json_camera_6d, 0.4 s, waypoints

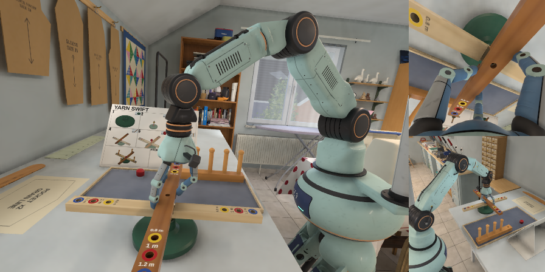R -73 140 502, -8 97 24, -100 -8 -2, 84, tips 0 -6 143, 58 38 146, -60 42 145. Base. Camera 1212, 8 -97 -22
{"arm": {"position": [-0.073, 0.140, 0.502], "rotation": [-0.002, 0.243, -0.970, -0.997, -0.076, -0.017], "gripper": 0.084, "thumb": [0.000, -0.006, 0.143], "index": [0.058, 0.038, 0.146], "middle": [-0.060, 0.042, 0.145]}, "base": [0.000, 0.000, 0.000]}

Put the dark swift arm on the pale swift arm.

{"arm": {"position": [-0.072, 0.141, 0.504], "rotation": [-0.011, 0.242, -0.970, -0.997, -0.078, -0.008], "gripper": 0.069, "thumb": [0.000, 0.010, 0.132], "index": [0.052, 0.024, 0.147], "middle": [-0.056, 0.029, 0.147]}, "base": [0.000, 0.000, 0.000]}
